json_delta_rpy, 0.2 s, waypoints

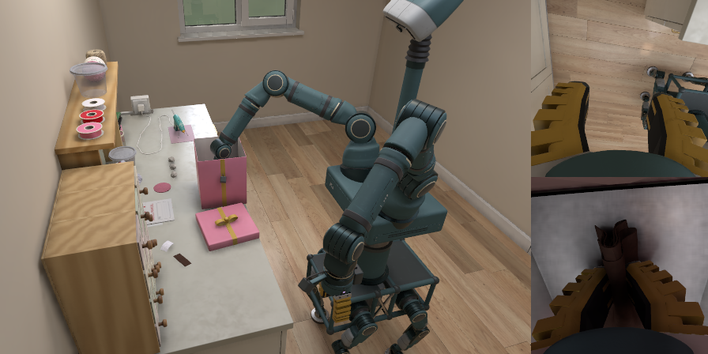R 580 -341 39, -1 0 -100, 100 4 -1, 8. L 469 500 257, 0 0 -100, 0 -100 0, 52. Camera 815 1058 1038, -24 -80 -55, -96 28 2

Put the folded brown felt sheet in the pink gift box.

{"right": {"position": {"x": 4.4, "y": 1.3, "z": -7.1}, "rotation": {"roll": 0.0, "pitch": -0.4, "yaw": -0.2}, "grip": 0.52}, "left": {"position": {"x": 0.7, "y": 0.5, "z": 0.0}, "grip": 0.57}}
